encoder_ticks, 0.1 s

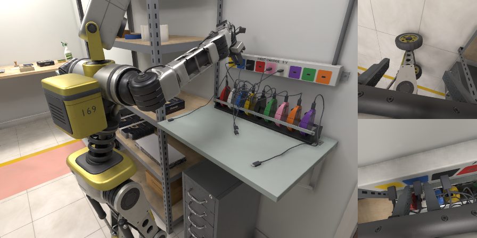R joints 108 12 -102 40 83 -69 -138, 717 -177 1191, 60 -13 -79, -21 -98 0, 26. L joints 23 40 -108 46 -43 27 -133, 145 336 523, -23 -31 -92, 96 -24 -16, 110. Torso joints 468. Base. Camera -333 -665 1408, 68 59 -43, 64 -77 -3
3277,2186,887,2507,2993,1259,481,26,2308,2506,818,2567,1561,2360,531,110,468,0,0,2048

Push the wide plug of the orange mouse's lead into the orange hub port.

3298,2212,889,2565,2988,1243,517,32,2308,2507,817,2569,1560,2359,531,110,468,0,0,2048
